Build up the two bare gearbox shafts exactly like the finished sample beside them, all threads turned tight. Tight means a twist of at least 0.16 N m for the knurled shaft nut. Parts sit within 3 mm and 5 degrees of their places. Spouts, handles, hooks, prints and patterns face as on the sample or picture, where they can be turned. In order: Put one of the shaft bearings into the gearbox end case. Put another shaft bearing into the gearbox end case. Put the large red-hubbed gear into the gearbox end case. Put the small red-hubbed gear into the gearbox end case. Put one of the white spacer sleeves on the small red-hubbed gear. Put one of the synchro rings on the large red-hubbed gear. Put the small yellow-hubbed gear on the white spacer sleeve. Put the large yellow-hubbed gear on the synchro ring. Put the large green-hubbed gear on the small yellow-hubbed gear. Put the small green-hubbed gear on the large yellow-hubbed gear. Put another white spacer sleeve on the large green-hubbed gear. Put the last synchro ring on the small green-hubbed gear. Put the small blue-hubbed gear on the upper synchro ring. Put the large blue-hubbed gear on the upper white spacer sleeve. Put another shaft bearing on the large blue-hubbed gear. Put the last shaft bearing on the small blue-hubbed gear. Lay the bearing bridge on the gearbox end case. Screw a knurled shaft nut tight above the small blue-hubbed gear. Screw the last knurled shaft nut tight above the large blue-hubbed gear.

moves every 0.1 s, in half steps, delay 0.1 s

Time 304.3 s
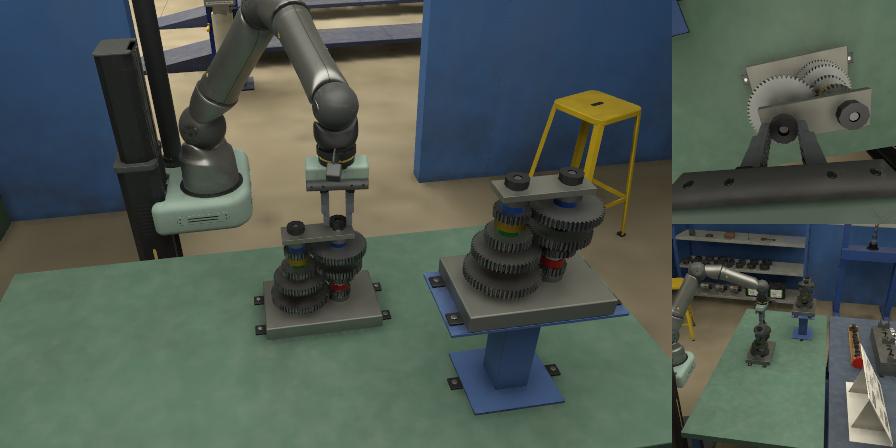C533 R501647475500600501403500525031e467566555

R501498496498604500500
R501498496498604500500e533518515
R499498496498602500500
R499498496498602500500
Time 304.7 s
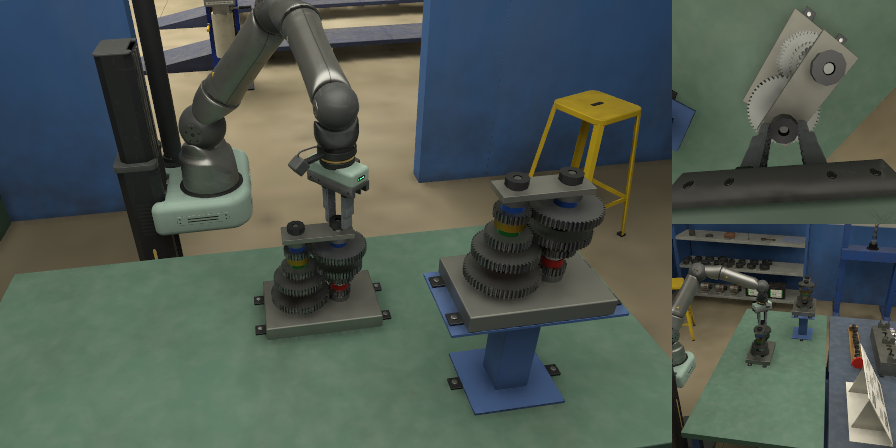C533 R501648474500600500450500587031e473569558

R499498496498602500500
R499498496500602500500
R497498496500602500500
R497498496500602502500e534528513
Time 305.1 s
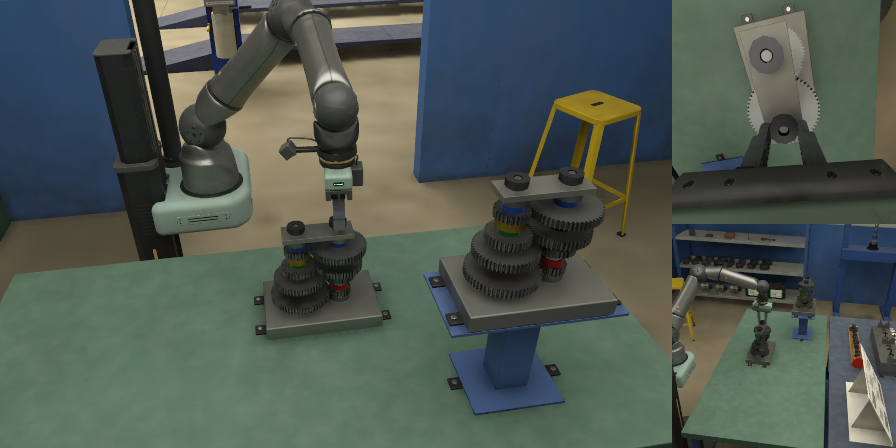C533 R501648474501600500516500599031e479574561

R498498498500604502500
R498498498500604500500
R498498498500602500500
R498498500500594502500
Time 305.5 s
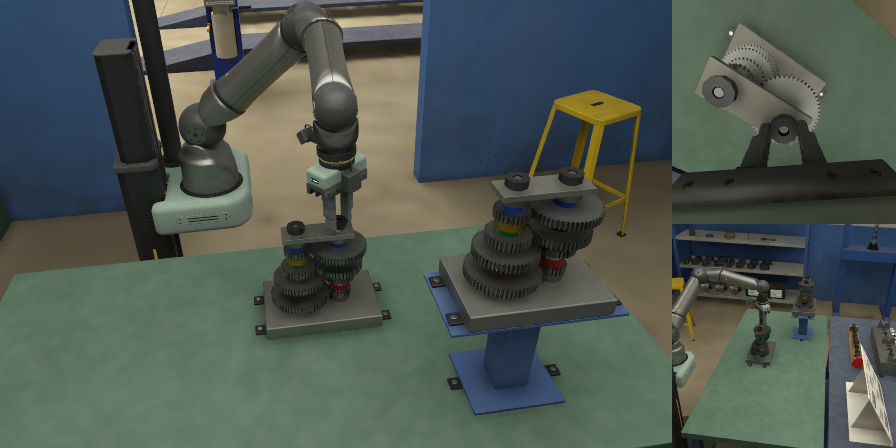C533 R501648474501600500582500558031e486580563

R498498500500580500500
R500498500500554500500e519522503
R500498500500524502500
hold
